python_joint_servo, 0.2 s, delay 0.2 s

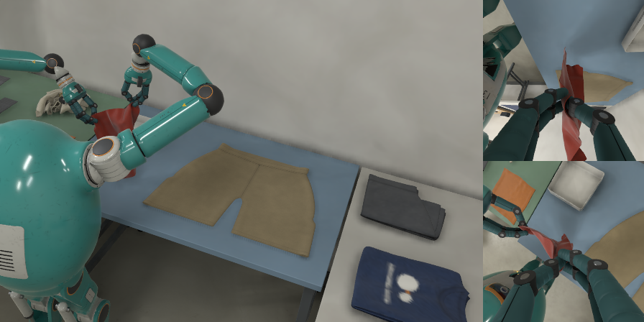R joints 115 75 -73 112 -62 83 -54, 404 -143 1164, 12 24 -96, 49 -86 -15, 0, tips 0 -4 146, 12 0 146, -12 4 148. L joints 97 63 -78 110 -50 53 43, 394 11 1055, -16 -66 -74, 98 -22 -1, 0, tips 0 6 146, 12 -1 147, -12 -3 148. Torso joints 478. Base. Camera -1027 -789 2093, 79 14 -60, 23 -97 9
right.servo_j([2.005, 1.309, -1.278, 1.960, -1.080, 1.452, -0.938])
right.gripper.move(0.000)
right.move_thumb(0.000, -0.004, 0.146)
right.move_index(0.012, 0.000, 0.146)
right.move_middle(-0.012, 0.004, 0.148)
left.servo_j([1.699, 1.100, -1.365, 1.913, -0.876, 0.919, 0.745])
left.gripper.move(0.000)
left.move_thumb(0.000, 0.006, 0.146)
left.move_index(0.012, -0.001, 0.147)
left.move_middle(-0.012, -0.003, 0.148)
torso.move(0.478)
base.move(0.000, 0.000, 0.000)

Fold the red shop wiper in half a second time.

right.servo_j([2.029, 1.308, -1.311, 1.976, -1.108, 1.456, -0.695])
right.move_thumb(0.000, 0.011, 0.138)
right.move_index(0.012, -0.009, 0.142)
right.move_middle(-0.012, -0.010, 0.141)
left.servo_j([1.784, 1.114, -1.422, 1.942, -0.900, 0.910, 0.835])
left.move_thumb(0.000, -0.009, 0.138)
left.move_index(0.012, 0.010, 0.141)
left.move_middle(-0.012, 0.010, 0.141)
base.move(0.000, 0.000, -0.001)
